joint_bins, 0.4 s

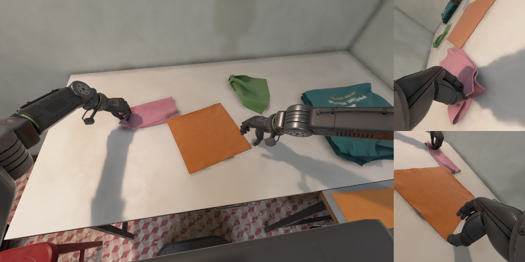R joints 92 72 -125 119 47 -29 48, 446 -248 863, -4 7 -100, 91 42 -1, 44, tips 13 11 105, 18 68 105, 4 68 105, -11 68 102, -23 70 92. L joints 70 30 -91 44 125 -50 -88, 644 210 820, 17 4 -98, -20 98 0, 0, tips 13 -32 106, 19 -46 106, 4 -43 108, -11 -39 102, -23 -40 92. Torso joints 737. Base. Head -9 54. Camera 126 -12 1397, 57 -9 -81, -15 -99 0

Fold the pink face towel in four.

128 128 128 128 128 128 128 141 128 128 128 128 128 128 128 128 128 128 128 128 128 128 128 148 136 115 167 104 140 170 0 128 128 128 128 128 128 128 128 128 128 128 128 128 128 128 128 128 128 128 128 128
